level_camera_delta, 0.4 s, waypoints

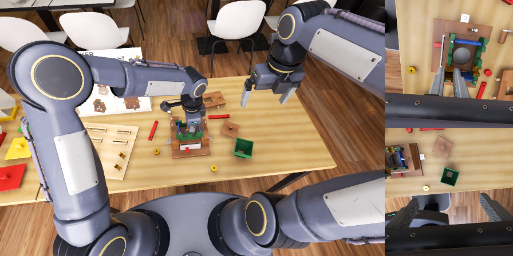R 210 402 349, 0 100 0, 99 0 11, 110. L -2 572 370, 0 100 -1, -15 1 99, 14. Base. Camera 734, 0 84 54, 100 0 0

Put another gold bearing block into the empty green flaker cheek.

R500500500500500500500 L512523501501504499486
